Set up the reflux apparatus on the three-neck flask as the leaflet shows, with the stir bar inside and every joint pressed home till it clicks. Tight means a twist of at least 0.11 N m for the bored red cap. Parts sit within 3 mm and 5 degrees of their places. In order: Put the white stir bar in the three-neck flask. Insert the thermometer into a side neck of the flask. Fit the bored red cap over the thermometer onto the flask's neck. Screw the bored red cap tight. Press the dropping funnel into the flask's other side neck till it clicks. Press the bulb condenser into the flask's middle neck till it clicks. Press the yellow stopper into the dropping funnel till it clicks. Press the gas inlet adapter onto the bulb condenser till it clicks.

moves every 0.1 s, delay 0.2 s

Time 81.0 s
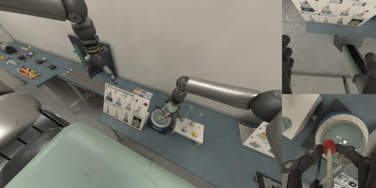C551 R557662331500600496403499474016t500483644i523587641m500517646r477585642e600560283 L451589348500600499590500457126t500576645i523426647m500426647r477426647e401494295

R500499498501483501500t500500499i500505497m500500499
R500499498501459502500t500499500i500505497m500501500e496486504
R500499498500446502500
R500499498500442502500t500499500i500501499m500501500
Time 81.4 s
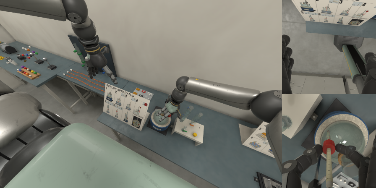C551 R556662331500600497408499462020t500480644i523586642m500518646r477587641e600560283 L451589348500600499590500457126t500576645i523426647m500426647r477426647e401494295

R500499498500442503500
R501499498501442503500i500499500
R501499498501442503500t500499500i500503498r500503498
R501499498501443502500i500505497r500505497e487482505
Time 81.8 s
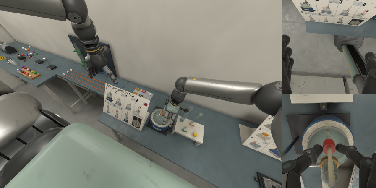C551 R556662331500600496470496405022t500479644i523587641m500520646r477587641e598552284 L451589348500600499590500457126t500576645i523426647m500426647r477426647e401494295

R500499498501459502500t500498500i500509494m500501500r500507495
R500499499500483501500i500507494r500506495
Ri500506495r500504497
R501499499500500500500m500501501r500505496
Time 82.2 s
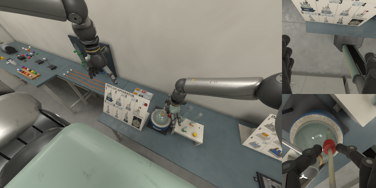C551 R556662331499600496538497408024t500478644i523594637m500520646r477592638e595546286 L451589348500600499590500457126t500576645i523426647m500426647r477426647e401494296

Ri500508493r500512491
Ri500507494r500510492
hold
Rt500501501i500506495m500498500
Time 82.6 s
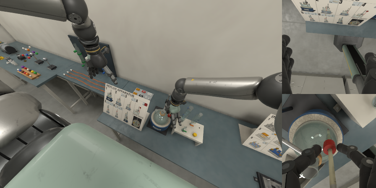C551 R556662331500600496539496408026t500477644i523596635m500521647r477596635e594546286 L451589348500600499590500457126t500576645i523426647m500426647r477426647e401494296

R500499498500501500500t500504501m500495500r500502498
R501499498500502500500m500495500
Rt500505500m500495500
R501499499501507499500t500502499m500497499
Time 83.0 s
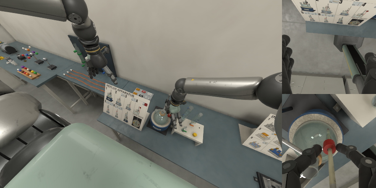C551 R556662331499600496538496407023t500479645i523601630m500519647r477602630e594546286 L451589348500600499590500457126t500576645i523426647m500426647r477426647e401494296

R500500499500527498500t500512495i500498502m500481492r500497503
R500500499500546498500t500521490i500495504m500467482r500494505
R500499499500552498500t500526486i500492507m500461476
R501499499500552498500t500525487m500462477r500494505
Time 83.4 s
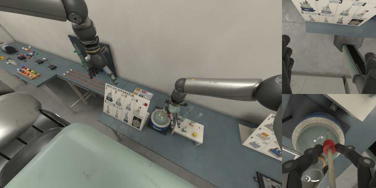C551 R557662331500600496519496402018t500481645i523602629m500517647r477602629e595547286 L451589348500600499590500457126t500576645i523426647m500426647r477426647e401494296

R500499499499553498500t500525487i500494505m500462477r500494505
R500498499499554498500t500525488i500493505r500494505e503513497
R500498498500554498500r500493505
R500498498500546498500
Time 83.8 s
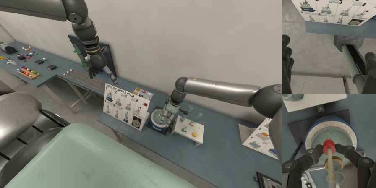C551 R556662331500600496435497424015t500483644i523594636m500516646r477595636e598555284 L451589348500600499590500457126t500576645i523426647m500426647r477426647e401494295

R500499498500526499500i500497502
Ri500496502r500498501
Rr500498501
hold
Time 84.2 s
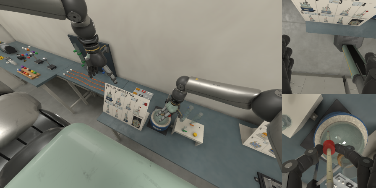C551 R556661331500600496405498468015t500483644i523589640m500516646r477589640e600559283 L451588348500600499590500457126t500576645i523426647m500426647r477426647e401493295

R500498499500502500500t500517493m500474487r500499501
R500498499500509499500t500504499i500501500m500493498r500501500
R500499498500513499500t500499500i500502499m500500501
R500499498500509500500m500501500
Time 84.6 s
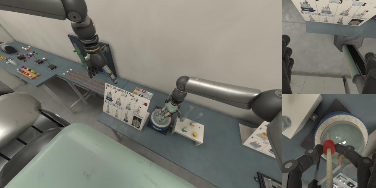C551 R556661331500600496404498471016t500482644i523586642m500516646r477588641e600559283 L451588348500600499590500457126t500576645i523426647m500426647r477426647e401493295

R501499499500496500500t500500499r500501499
R501499499500471501500t500500499m500501499
R501499499501450502500t500498499m500502499r500501499e494485505
R501499498501443503500
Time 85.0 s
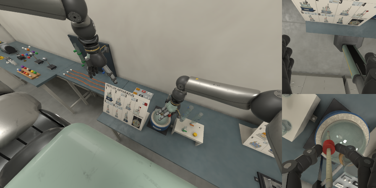C551 R556661331500600496404499471020t500480645i523587641m500518646r477587641e600560283 L451588348500600499590500457126t500576645i523426647m500426647r477426647e401493295

R501499498501441503500t500498500m500502500r500502499
R500500498501442502500t500499500m500501500r500502499
R500499499501441502500t500501500m500500501e490482505
R501499499501441503500t500500501i500506496m500501500r500508495
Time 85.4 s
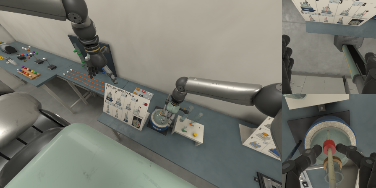C551 R557662331500600496459496409024t500478644i523587641m500520646r477584643e599554284 L451588348500600499590500457126t500576645i523426647m500426647r477426647e401494295

R501499499500448503500t500499501i500510493r500506496
R501499498500472501500i500511492r500512491
Ri500509493m500501500
Rt500499500i500506495r500507495
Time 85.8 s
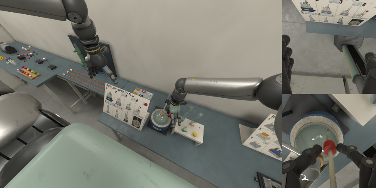C551 R557662332500600496536496407025t500478645i523594637m500521646r477590639e595546286 L451589348500600499590500457126t500576645i523426647m500426647r477426647e401494295

Ri500504496
Rt500502500i500503497m500499500r500507494
R500499498500501500500t500504500m500496500
R500499499500502500500
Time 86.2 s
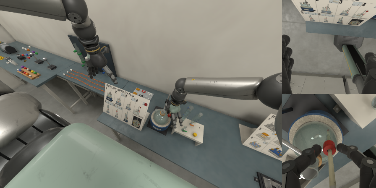C551 R557662331500600496538496408026t500477645i523601631m500521646r477597634e594546286 L451589348500600499590500457126t500576645i523426647m500426647r477426647e401494295

Rt500504500
R500499498500507500500m500499500
R500500498500528499500t500510496i500497503m500483494r500499501
R501500498500546498500t500520491i500495504m500469485r500496504
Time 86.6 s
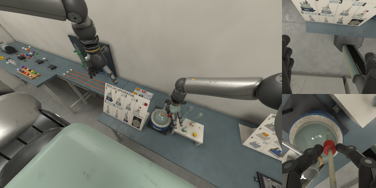C551 R557662331500600496535496407021t500481645i523602629m500519646r477602630e595546286 L451589348500600499590500457126t500576645i523426647m500426647r477426647e401494295

R501500499500554498500t500525487i500494505m500462478r500493506e506514498
R501500499500550498500i500494505r500493506
R501499499500536498500t500525487i500494505m500463478r500493505
R501499499500524499500i500493505r500493505
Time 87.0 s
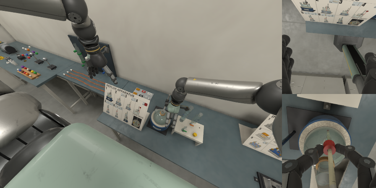C551 R557662331500600496470496405016t500483644i523597633m500517646r477598633e597551285 L451588348500600499590500457126t500576645i523426647m500426647r477426647e401494295

R501499499500518499500i500493505
R501499499500517499500i500493504r500493504
R501499499500517499500i500493504
R501499499500517499500i500493504r500495503
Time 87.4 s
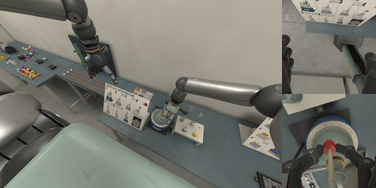C551 R557662331500600496437497422015t500484644i523590639m500517646r477591639e599555284 L451589348500600499590500457126t500576645i523426647m500426647r477426647e401494295

R500499499500517499500i500493504r500494503
R500499499501516499500
R501499499501516499500
R501499499500517500500i500498501r500496502
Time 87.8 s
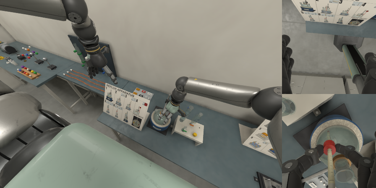C551 R557662331500600496419498442015t500484644i523582643m500517646r477584643e599557284 L451589348500600499590500457126t500576645i523426647m500426647r477426647e401494296

R501499499500517500500
R500499499500515499500
R500499499500508499500
hold
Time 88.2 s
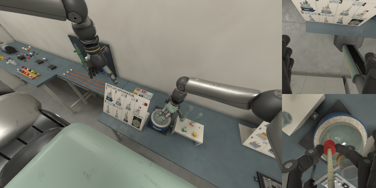C551 R557662331500600496407498464015t500484644i523580644m500517646r477579645e600559283 L451589348500600499590500457126t500576645i523426647m500426647r477426647e401494296

hold
R501499499500508499500t500517493i500499500m500474488r500499500
R501499499500514499500t500504499i500499500m500493498r500499500
R500499499501510500500t500499500i500501500m500500501r500501500
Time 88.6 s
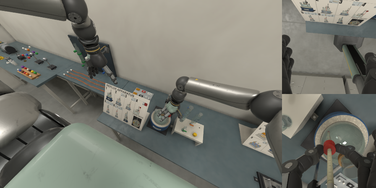C551 R557662331500600496405499470015t500483644i523580645m500517646r477579645e600560283 L451589348500600499590500457126t500576645i523426647m500426647r477426647e401494296

R500499499501500500500i500501500m500501500r500501500
R500500499500476501500t500499499e495490503
R500500499500453502500m500500499
R500499498501443502500t500499499m500501499
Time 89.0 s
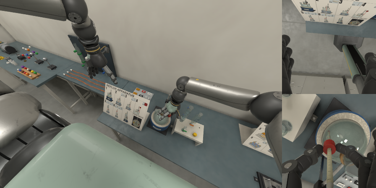C550 R557662332500600497403499475020t500481644i523580644m500519646r477579645e601561283 L451589348500600499590500457126t500576645i523426647m500426647r477426647e401494296

R501499497501442502500t500499500
R501499498500442503500
R500499499500442503500
R500499498501442503500t500499500i500501499r500501499e490482504
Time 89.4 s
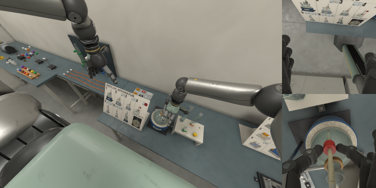C551 R557662331500600497456497410022t500480644i523580645m500520646r477579645e599554284 L451588348500600499590500457126t500576645i523426647m500426647r477426647e401494295

R500499498501446502500i500503499r500503498
R500499498500467501500i500504498r500504498
R500499498500488501500t500499501i500509495m500500501r500510495
R501499499t500498501i500513491m500501501r500515491
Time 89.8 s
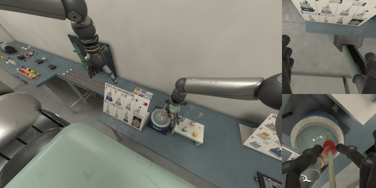C551 R557661331500600496535497406023t500480644i523582644m500520645r477580644e595546285 L451588348500600499590500457126t500576645i523426647m500426647r477426647e401493295

Ri500514490r500513491
Rt500500501i500514489m500500501r500514489
R501499498500501500500t500504500m500496500r500510492
R500499498500502500500t500504500i500506495
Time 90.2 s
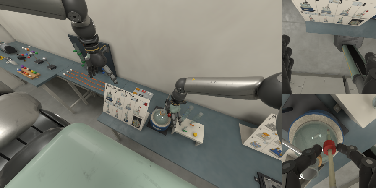C551 R557661331499600496538497408025t500478644i523595635m500521646r477594636e595545286 L451588348500600499590500457126t500576645i523426647m500426647r477426647e401493295

Rt500505500m500495500
R500500499500502500500t500501500m500499500
R501499499500509499500t500510496i500497502m500484493r500498502
R501499498500516499500t500519491i500494505m500469484r500495504
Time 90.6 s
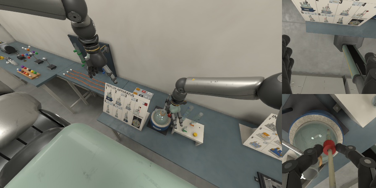C551 R557661331499600496537497407020t500481645i523603629m500519647r477603629e595545285 L451588348500600499590500457126t500576645i523426647m500426647r477426647e401493295

R500500498500519499500t500526486i500494505m500461476r500493506
R500499499500519499500t500525487i500494505m500463478r500493506
R501499499500519499500i500494505m500462478r500494505
R500498499500519499500i500493505r500494505
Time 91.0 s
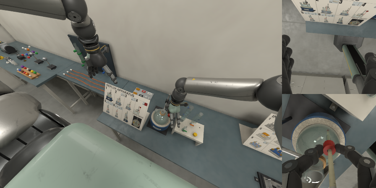C551 R557661331500600496517496402016t500483644i523598633m500516646r477599633e596547285 L451588348500600499590500457126t500576645i523426647m500426647r477426647e401493295

R500498499500519499500t500524488i500493504r500494504
R501499499500518500500i500493504
R501499499500514500500i500493504r500497502
R500498499500509499500i500493504r500495503
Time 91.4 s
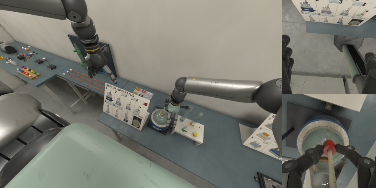C551 R557662331500600496485496401015t500483644i523589639m500516646r477591639e597550285 L451588348500600499590500457126t500576645i523426647m500426647r477426647e401493295

R500499498500498500500i500493504
Ri500493504
hold
Rr500497501
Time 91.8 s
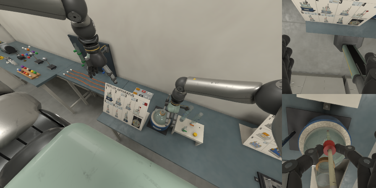C551 R557662331500600496478496402015t500483644i523583643m500516646r477587641e597551285 L451588348500600499590500457126t500576645i523426647m500426647r477426647e401493295

hold
Rt500516493m500474488r500499500
Rt500504499i500501500m500493498r500502499
Rt500499500m500500501
Rm500501500
R501500499t500500499
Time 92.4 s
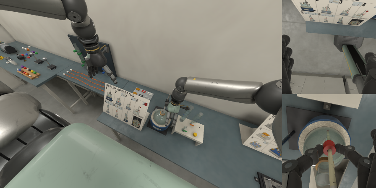C551 R557662331500600496480496402016t500483644i523578645m500517646r477583643e597551285 L451588348500600499590500457126t500576645i523426647m500426647r477426647e401493295

Rt500500499m500500499
Rt500497499m500503499
Rt500491501i500509495m500508500r500507496
Rt500489501i500515491m500509500r500512492
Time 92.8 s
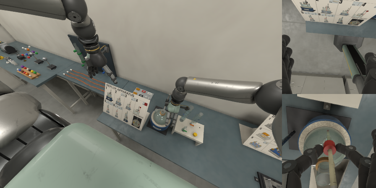C551 R557662331500600496480496402020t500481644i523579645m500519646r477585642e597551285 L451588348500600499590500457126t500576645i523426647m500426647r477426647e401493295

Rt500492501m500506500r500513491
R500499498t500496501i500510493r500510493
Ri500506495r500507494
R500496498i500506495r500504496
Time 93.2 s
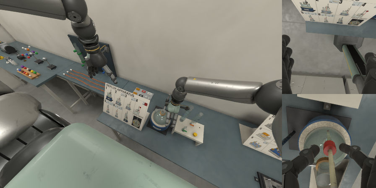C551 R557662331500600496480496402036t500473644i523591638m500527646r477594636e597551285 L451588348500600499590500457126t500576645i523426647m500426647r477426647e401493295

R501488499i500508493r500503497
R501481499m500500501r500503498
R502476498r500502498
R505471497r500504496
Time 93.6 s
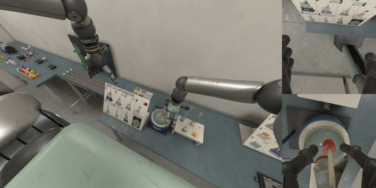C551 R557659331500600496480496402038t500471645i523598633m500527646r477598633e598550284 L451588348500600499590500457126t500576645i523426647m500426647r477426647e401493295

R511465496500501500500
R517459495500503500500
R522456493500505501500
R528455492500506501500e518472481
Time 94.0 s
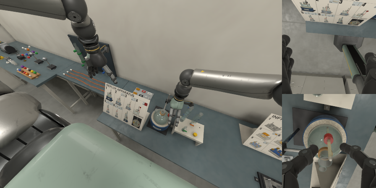C551 R559647331500600496479496402038t500471645i523602629m500527647r477601630e602542282 L451588348500600499590500457126t500576645i523426647m500426647r477426647e401493295

R533457491499506500500
R537463490499506500500e515472478
R541472490500507500500e516475476
R544485489500507500500e517488478
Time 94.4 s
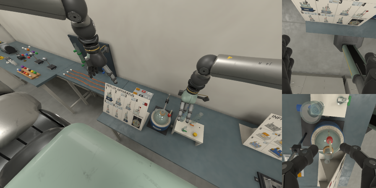C551 R569630329499600496472496404038t500471645i523603629m500527647r477603629e610530273 L451588348500600499590500457126t500576645i523426647m500426647r477426647e401493295

R545502489499506500500e518502482
R543516490499506500500e518511486
R535529492500505500500e516520492
R527536493500504500500e513526497
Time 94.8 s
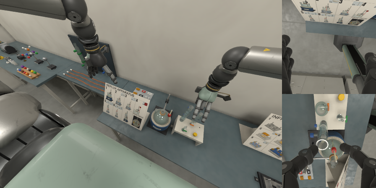C550 R590621324498600496461495408038t500471645i523603629m500527647r477603629e619524262 L451588348500600499590500457126t500576645i523426647m500426647r477426647e401493295

R514535495
R504530497
R500523498
R499516499
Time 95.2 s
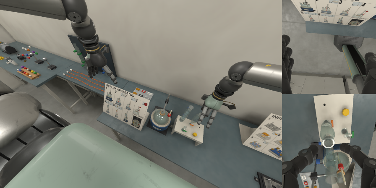C550 R601634322497600495456494410038t500471645i523603629m500527647r477603629e624533260 L451588348500600499590500457126t500576645i523426647m500426647r477426647e400493295

hold
R500501498
hold
hold
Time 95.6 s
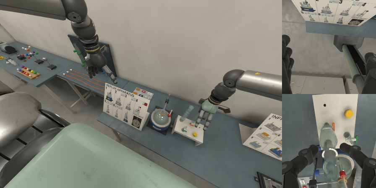C551 R601643322497600495456495410038t500471645i523603629m500527647r477603629e624538261 L451588348500600499590500457126t500576645i523426647m500426647r477426647e401493295

Rt500503500m500497500
R501498498t500505500m500494500
Rt500505500
R500500498t500505500m500494500
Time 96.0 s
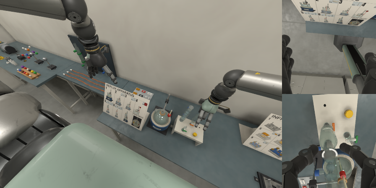C550 R601643322497600495456495410036t500472645i523603629m500526647r477603629e624538261 L451588348500600499590500457126t500576645i523426647m500426647r477426647e401493295

Rt500505500m500494500
Rt500505500m500494500
Rt500505500m500494500
Rt500505500m500497500
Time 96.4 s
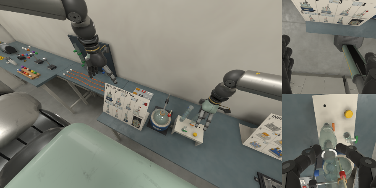C550 R601643321497600495456495410024t500478645i523603629m500519647r477603629e624538261 L451588348500600499590500457126t500576645i523426647m500426647r477426647e401493295

Rt500509497i500498502m500485494r500498502
R501498499t500518492i500495504m500470485r500496504
R501491499t500526487i500494505m500460475r500494505
R500482499t500525487i500494505r500494505
R499474498t500524489i500494505m500464479r500494505
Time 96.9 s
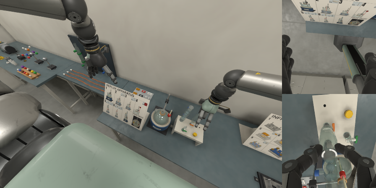C551 R601643321497600495456495410018t500481645i523601630m500516647r477602630e624538261 L451588348500600499590500457126t500576645i523426647m500426647r477426647e401493295

R498466497t500519491i500494505m500469484r500494505
R493459494t500522490i500493505m500465481r500493505
R487456490t500524488i500493504m500462478r500493505e496475493
R477458487t500526487i500493504m500461476r500496503e494473493
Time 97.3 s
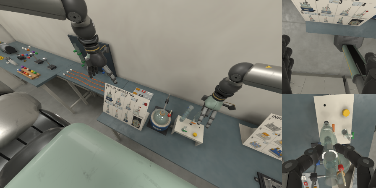C551 R601632321498600496456495410016t500482644i523594636m500516646r477595636e625532259 L451588348500600499590500457126t500576645i523426647m500426647r477426647e400493295

R468464484i500493504r500496503e490471495
R460473485i500493504r500498501e487476501
R454478488i500493503r500499500e485483507
R452484494e482489514
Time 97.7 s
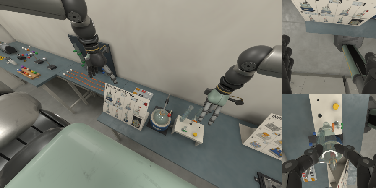C550 R592615316498600496456495410016t500482644i523586641m500516646r477589640e623520255 L451588348500600499590500457126t500576645i523426647m500426647r477426647e400493295

R452487501i500496501r500498501e473484518
R452490508i500498501r500495503e468485522
R452491513e467492526
R454492519e465498528
